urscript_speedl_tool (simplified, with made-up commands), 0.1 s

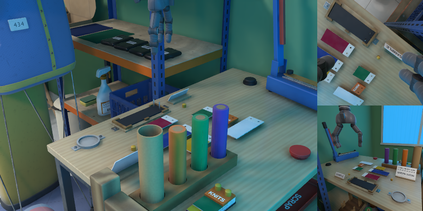R -4 346 1189, 0 100 0, 25 0 97, 108, tips 0 -69 177, 15 61 178, -15 61 178. Camera 603, -1 44 90, 100 2 0

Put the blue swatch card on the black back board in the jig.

speedl(in_tool([0.054, -0.062, 0.101, 0.00, 0.00, -0.71]), a=5)
rq_move(103)
set_thumb([0.000, 0.027, 0.000])
set_index([0.000, -0.039, 0.000])
set_middle([0.000, -0.039, 0.000])
